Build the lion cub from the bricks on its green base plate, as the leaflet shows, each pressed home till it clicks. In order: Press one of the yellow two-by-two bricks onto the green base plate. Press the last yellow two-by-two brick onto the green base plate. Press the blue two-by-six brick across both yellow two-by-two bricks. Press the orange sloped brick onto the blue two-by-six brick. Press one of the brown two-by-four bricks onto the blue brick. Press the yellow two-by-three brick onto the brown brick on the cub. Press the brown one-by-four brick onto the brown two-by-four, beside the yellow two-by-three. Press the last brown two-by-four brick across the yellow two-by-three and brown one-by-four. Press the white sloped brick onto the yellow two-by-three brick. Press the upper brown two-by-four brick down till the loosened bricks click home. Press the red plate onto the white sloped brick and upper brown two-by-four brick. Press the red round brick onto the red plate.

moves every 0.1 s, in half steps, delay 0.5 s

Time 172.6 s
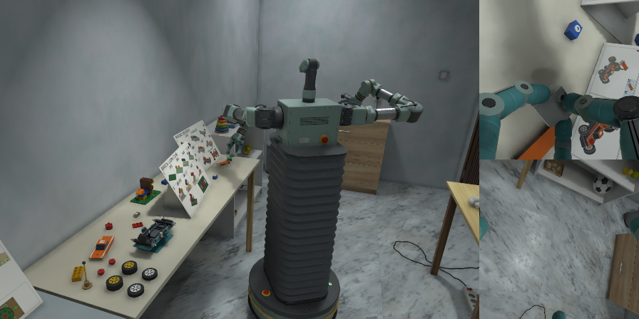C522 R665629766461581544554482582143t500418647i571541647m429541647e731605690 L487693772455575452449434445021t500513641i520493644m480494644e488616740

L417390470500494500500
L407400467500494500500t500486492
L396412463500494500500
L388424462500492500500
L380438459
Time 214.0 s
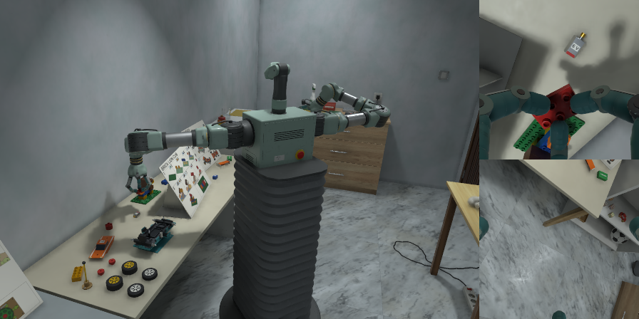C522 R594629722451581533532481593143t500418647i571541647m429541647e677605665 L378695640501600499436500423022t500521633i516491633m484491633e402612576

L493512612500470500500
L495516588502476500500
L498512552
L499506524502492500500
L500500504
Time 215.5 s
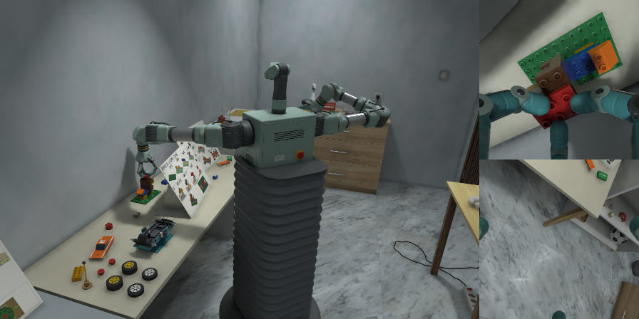C522 R594629722451581533532482593143t500418647i571541647m429541647e677605664 L375697678501600499468499405022t500521633i516491633m484491633e407618619

Lt500480484i476515477
hold
hold
L500506496
L500518496
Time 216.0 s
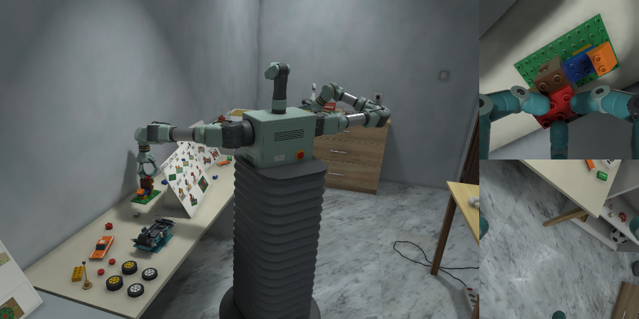C522 R594629722451581533532482593143t500418647i571541647m429541647e677605664 L375699678500600496468496405022t500521633i516491633m484491633e408619621

L500528496
L500534496
L501532494i475513478m525514478
L501532494498502500500
hold
L501532494
hold
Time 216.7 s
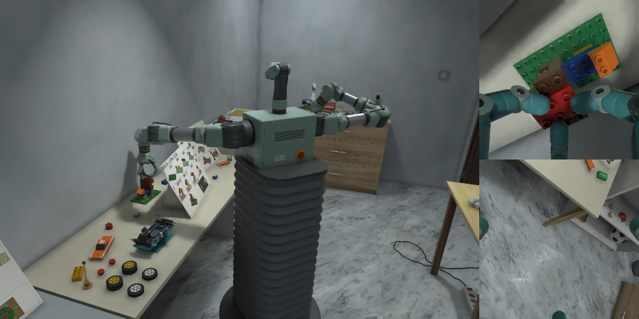C522 R595629722451581533532482593143t500418647i571541647m429541647e677605665 L375700678499600497468497405022t500521633i517492632m484492632e409620622

hold
L498504496t500484490i480510485m520511485
L499504494t500494497i492504496m508504496
Lt500501500i500500501m500500501
L501506494t500502499i502499500m498499500
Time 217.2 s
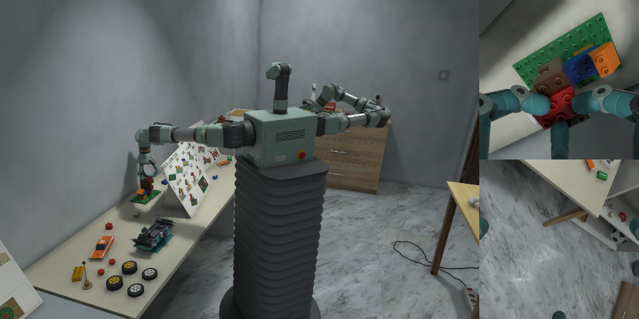C522 R595629722451581533532482593143t500418647i571541647m429541647e677605665 L375700678499600496468496405023t500522632i517492631m484492631e409620623

Lt500504499i503498500m497498500
Lt500505500i504497501m496497501
Lt500508501i509494502m491494502
Lt500507502i510493502m490493502
L500502496t500502500i510493502m489493502
Lt500501500i510493502m490493502
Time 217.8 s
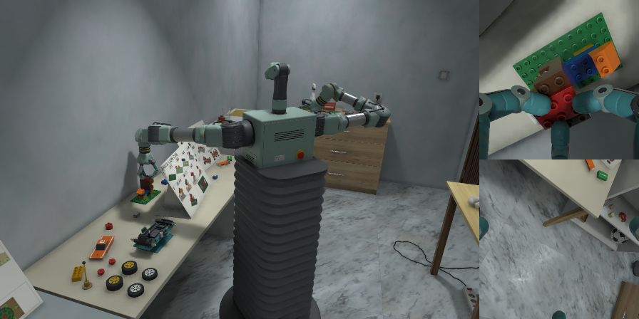C522 R594629722451581533532482593143t500418647i571541647m429541647e677605665 L375700678499600496467496406024t500523632i517492631m484492631e409620622

L500494498t500499500i502498501m491494504
L500482496i499501500m498499501
L497456488i497502500m503502500
L493438471t500501500i499501500m503502499
L482444435502502498500
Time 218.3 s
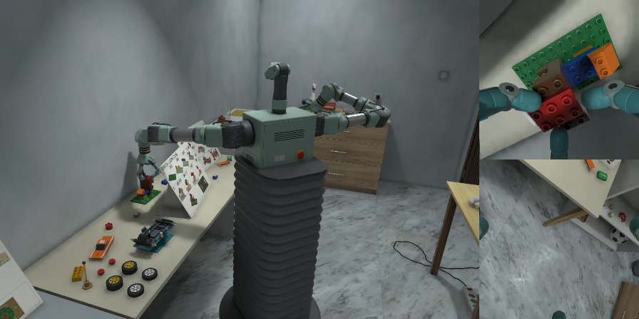C522 R594629722451581533532482593143t500418647i571541647m429541647e677605664 L375701678499600496467496406044t500531633i527485632m475485631e409620621

L472466398502504498500
L463490369
L459504358502504498500
L459512356502504498500
L461518356
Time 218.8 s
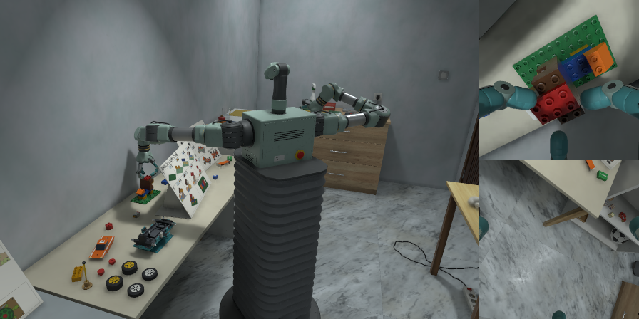C522 R594629722451581533532482593143t500418647i571541647m429541647e677605664 L375694676499600496467496406047t500531633i527484633m472484633e406615616

L463522359500504500500
L462526361500506500500
L462530361
L462534363502506500500
L462540363502504500500
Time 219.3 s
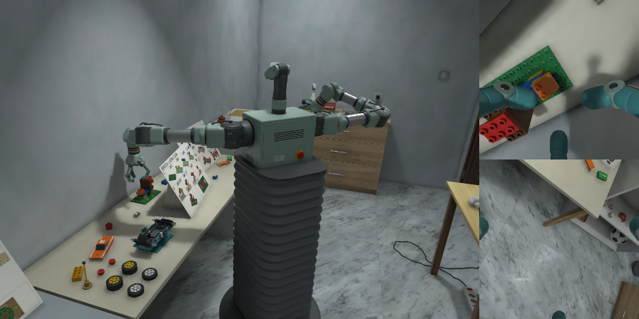C522 R594629722451581533532481593143t500418647i571541647m429541647e677605664 L366694647500600498464498407047t500532633i527484633m472484632e402614591

L462544364502504498500
L463552371502504498500
L466558379
L474558400500504500500
L481552425
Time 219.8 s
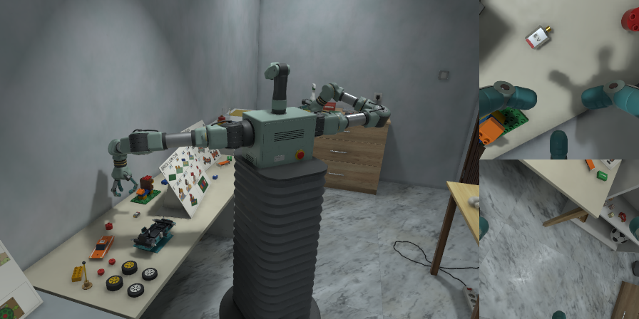C522 R594629722451581533532482593143t500418647i571541647m429541647e677605665 L358701618500600498461499408047t500532633i527484633m472484632e403615572

L489536456
hold
hold
hold
hold
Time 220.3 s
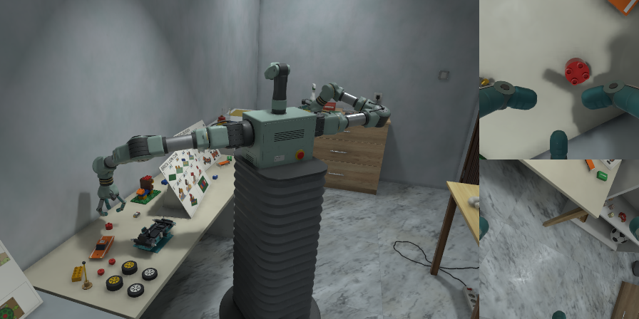C522 R594629722451581533532481593143t500418647i571541647m429541647e677605665 L351712595502600499458500409047t500532633i527484633m472484632e405619567

L504510502502500502500
L503524504503500504500
L503538504
L504540502t500497500i496502500m504502500
L502532500m504503500
L502524500t500497500i496503500m504503500
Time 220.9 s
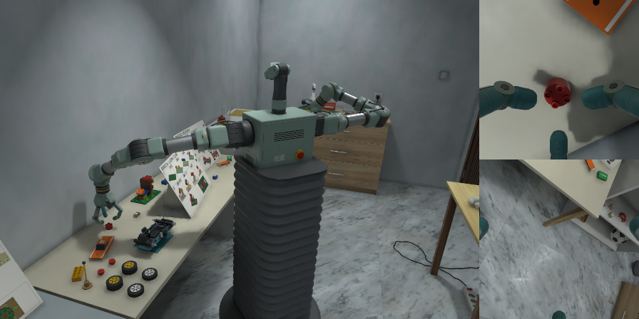C522 R594629722451581533532482593143t500418647i571541647m429541647e677605665 L350715592501600499458500409047t500532633i527484633m472484632e405620568

Li496503500m504503500
Lt500494500i496503500m504502500
Li495502500m504502500
Li495502500m504502500
Lt500497500i495502500m504502500
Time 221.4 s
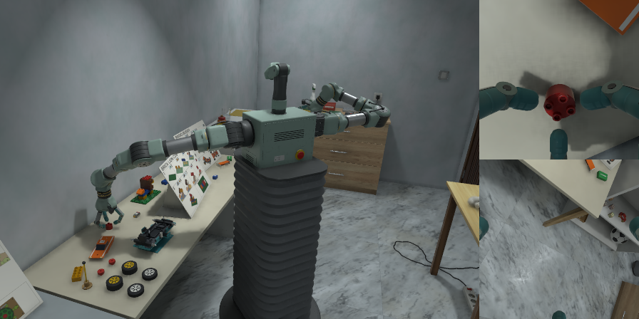C522 R594629722451581533532482593143t500418647i571541647m429541647e677605665 L350723593500600500458500409040t500529633i524486633m476486632e405625571

Lt500501500i500501500m500501500
Lt500494496i490506493m510506494
Lt500486490i481511484m519511485
L502482498t500481487i475514478m525514479
L502452500t500483489i478512481m522512482
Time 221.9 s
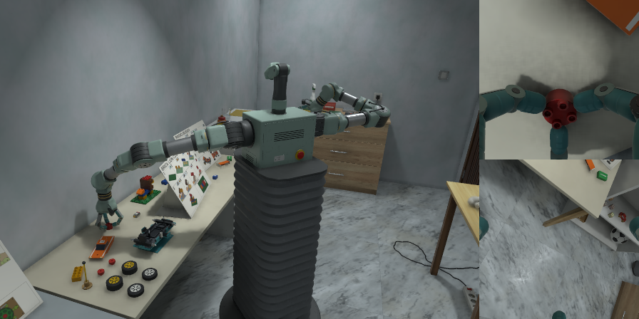C522 R594629722451581533532481593143t500418647i571541647m429541647e677605665 L350724593499600500458500409028t500523633i518489633m481489633e405625571

L505418511t500487492i482510487m518510487
L512396534500498500500t500488492i483510487m517509488
L521392559500496500500
L526400584t500487492i481510486m518510487
L530416600500496500500t500485490i479512483m520511484
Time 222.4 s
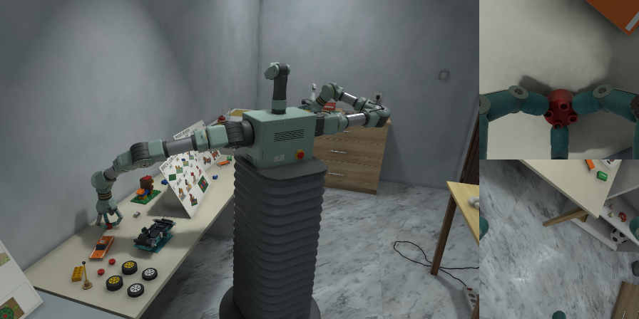C522 R594629722451581533532482593143t500418647i571541647m429541647e677605665 L350722593500600500458500409026t500522632i517490632m482490631e405624570

L533430613t500483489i477513481m523512482e488482537
L536444619500496500500t500486491i481511485m519510486
L538452623t500488493i483510488m517509488
L541462626500496500500
L541470628i483510487
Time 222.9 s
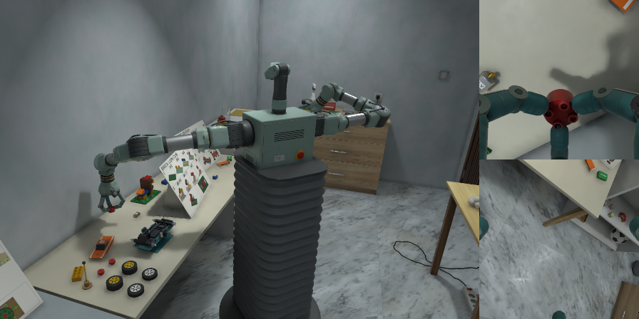C522 R594629722451581533532481593143t500418647i571541647m429541647e677605665 L354702606499600500460500408026t500522632i517490632m482490631e405615565

L541476628500498500500
L541482628500498500500
L541488628500496500500
L541492630
L539498628500496500500
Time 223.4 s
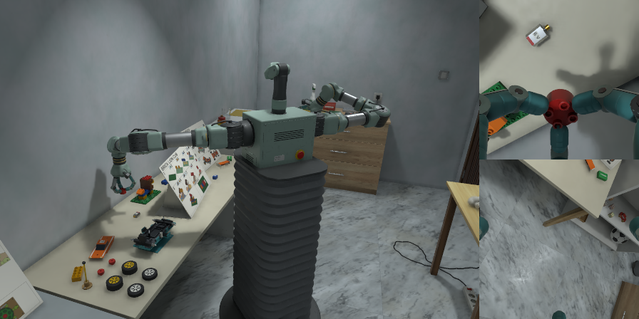C522 R594629722451581533532482593143t500418647i571541647m429541647e677605665 L361693631499600500462500407026t500522632i517490632m482490632e402613577

L539504626
L537512613500496500500
L531516592
L521514563
L512508534
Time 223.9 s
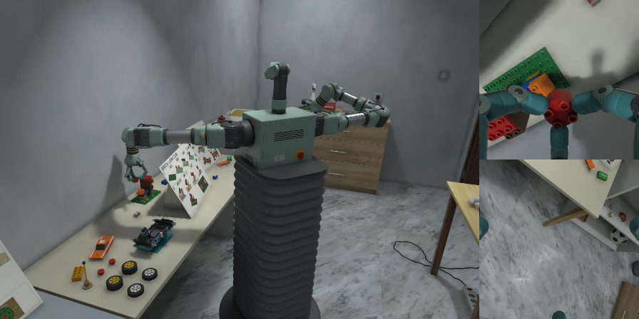C522 R594629722451581533532482593143t500418647i571541647m429541647e677605665 L369691658499600500464500407026t500522632i517490632m482490632e402614598

hold
hold
hold
hold
hold
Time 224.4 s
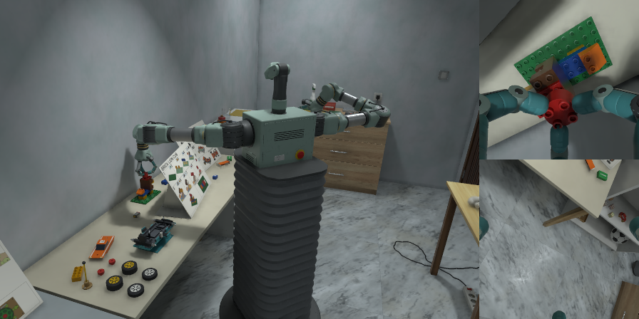C522 R594629722451581533532482593143t500418647i571541647m429541647e677605664 L375694677500600499466499406026t500522632i517490632m482490632e406617615

hold
L500496498
L498496496
hold
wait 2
L502498498
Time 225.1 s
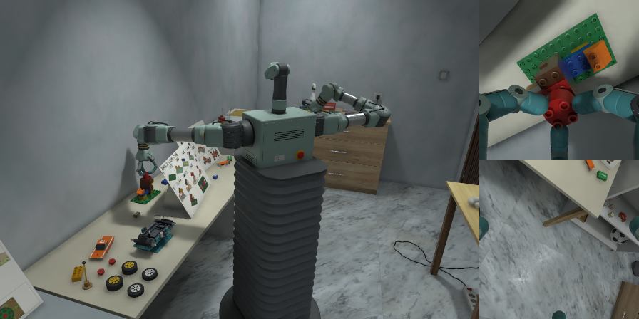C522 R594629722451581533532482593143t500418647i571541647m429541647e677605664 L375694677499600500466500406026t500522632i517490632m482490632e406617616

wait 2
L502500498498500500500
L502502500496498500500
L502506500
L502508500
L502508498498500500500
L502508498
hold
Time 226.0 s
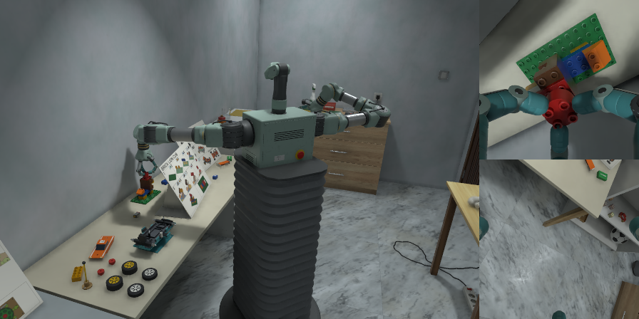C522 R594629722451581533532482593143t500418647i571541647m429541647e677605664 L375694677500600499466499406026t500522632i517490632m482490632e407617616

hold
Lt500487491i481510486m518511486
Lt500486491i480511485m519511485
Lt500484489i478512482m521512482
Lt500482488i476513480m523514480
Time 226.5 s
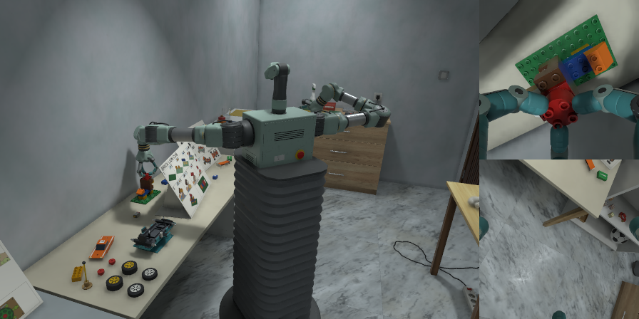C522 R594629722451581533532482593143t500418647i571541647m429541647e677605664 L375696677500600497466497406026t500522632i517490632m482490631e407618618

L500504498
L500516498
L500524498
L500528496
L500526498
hold
L500526496
L500526496
L500526496
